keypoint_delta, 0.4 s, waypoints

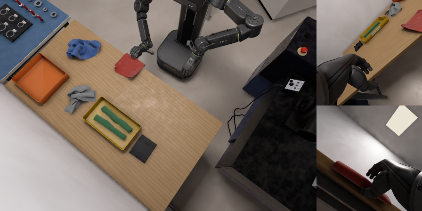R -174 1274 736, -50 9 -86, -5 -100 -7, 34, tips 12 15 104, 18 61 105, 4 62 105, -10 62 102, -23 70 91. L 169 1125 565, 0 100 0, 61 0 79, 29, tips 13 -19 104, 18 -60 105, 3 -60 105, -11 -60 102, -23 -62 92. Base. Camera 2095, 0 96 28, 100 0 0

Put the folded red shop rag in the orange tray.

R499495499499487499500513501t500506500i500492500m500492500r500492500l500490500 L500500500503500503497500496t500501500i500500500m500500500r500500500l500500500 B500500500
